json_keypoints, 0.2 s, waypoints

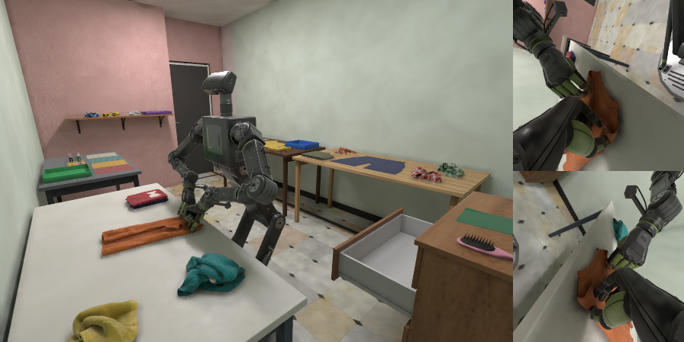R 277 -43 798, 51 0 -86, 8 100 5, 16, tips 15 31 124, 21 62 126, 4 62 125, -13 61 122, -28 63 109. L 297 91 797, 52 0 -86, 7 100 4, 7, tips 15 -31 124, 15 -63 126, 7 -43 74, -10 -40 66, -21 -39 59. Base. Camera 677 1137 1370, -57 -77 -27, -80 60 -2
{"right": {"points": [215.2, -43.7, 901.4, 275.2, -61.1, 797.5, 277.9, -25.6, 799.2], "thumb": [15.0, 31.3, 124.1], "index": [20.5, 61.9, 125.5], "middle": [4.2, 62.0, 125.0], "ring": [-12.6, 61.1, 121.8], "little": [-28.0, 63.1, 109.1]}, "left": {"points": [234.6, 90.8, 899.4, 297.5, 103.8, 797.2, 295.5, 77.2, 796.1], "thumb": [15.0, -31.3, 124.4], "index": [15.1, -62.8, 125.9], "middle": [6.7, -43.2, 73.6], "ring": [-9.7, -40.5, 66.2], "little": [-21.4, -39.2, 59.2]}, "base": [0.0, 0.0, 0.000]}

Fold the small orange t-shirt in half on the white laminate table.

{"right": {"points": [215.9, -42.8, 898.0, 275.7, -57.4, 794.1, 277.9, -29.5, 795.2], "thumb": [15.0, 34.9, 124.1], "index": [21.0, 56.0, 125.6], "middle": [4.2, 57.9, 125.0], "ring": [-12.6, 55.0, 121.8], "little": [-27.5, 57.9, 109.1]}, "left": {"points": [236.5, 91.1, 897.4, 297.2, 101.3, 793.9, 295.8, 81.3, 793.1], "thumb": [14.9, -35.9, 124.4], "index": [16.1, -56.2, 125.9], "middle": [6.6, -43.2, 72.9], "ring": [-9.7, -40.6, 65.8], "little": [-21.3, -39.2, 59.2]}, "base": [0.0, 0.1, 0.000]}
